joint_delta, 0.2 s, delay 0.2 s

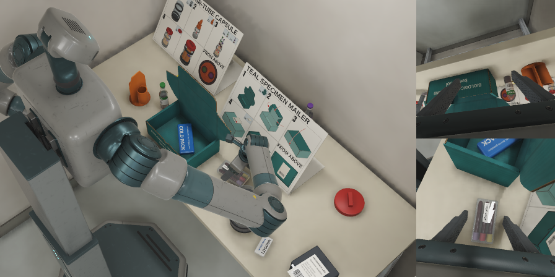R joints 42 38 -78 91 69 -60 -54, 497 -150 820, -8 34 -94, 98 21 -1, 88. L joints -29 42 -45 123 -46 -47 -106, 296 211 847, 75 -13 -64, 18 98 0, 128. Torso joints 929. Base. Camera -275 -950 2697, 35 43 -83, 76 -65 -1

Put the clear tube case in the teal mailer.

R489487497475491515491500 B500500500
